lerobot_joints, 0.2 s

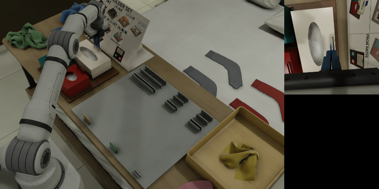R joints -37 64 45 9 66 -57, 645 486 144, -1 17 -99, 100 2 0, 2. Torso joints 537. Camera 32 -579 1145, 43 49 -76, 76 -66 0
{"j1.pos": -37.4, "j2.pos": 63.7, "j3.pos": 45.3, "j4.pos": 8.6, "j5.pos": 65.6, "j6.pos": -56.7, "grip.pos": 2, "t1.pos": 536.5}

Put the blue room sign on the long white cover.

{"j1.pos": -37.9, "j2.pos": 67.2, "j3.pos": 39.9, "j4.pos": 8.6, "j5.pos": 67.0, "j6.pos": -55.9, "grip.pos": 0, "t1.pos": 536.7}
